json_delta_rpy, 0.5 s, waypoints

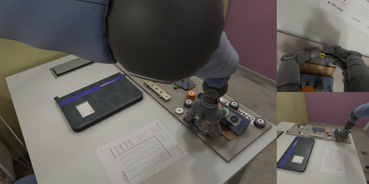R 350 -883 16, 12 7 -99, 40 91 11, 6, tips 0 -17 159, 15 10 160, -15 14 160. Base. Camera -230 -836 705, 72 25 -65, 27 -96 -7

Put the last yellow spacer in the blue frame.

{"arm": {"position": {"x": -7.9, "y": 10.7, "z": 28.4}, "rotation": {"roll": 0.2, "pitch": -0.2, "yaw": 0.3}, "grip": 0.00, "thumb": {"thumb_x": 0.0, "thumb_y": 2.7, "thumb_z": -0.9}, "index": {"index_x": 0.0, "index_y": -0.2, "index_z": 0.3}, "middle": {"middle_x": 0.0, "middle_y": -3.6, "middle_z": -0.9}}, "base": {"forward": -0.1, "left": 0.0, "turn_left": 0.0}}
